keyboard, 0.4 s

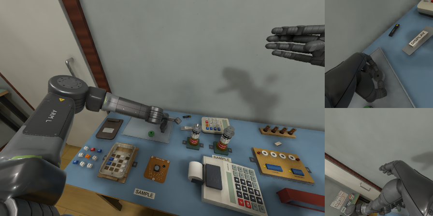R 263 63 283, -99 3 17, 17 1 99, 96, tips 15 -12 123, 21 106 124, 4 106 125, -13 107 122, -28 104 102. L 1 562 473, 0 100 0, -27 0 -96, 13, tips 18 -26 107, 17 -66 108, 6 -44 64, -10 -41 58, -22 -41 52. Camera 568, -1 65 76, 100 2 0

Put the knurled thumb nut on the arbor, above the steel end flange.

L> d14 r39 s10 e3 x13 middle 0 -1 -2 ring 0 -1 -1 little 0 -1 -1
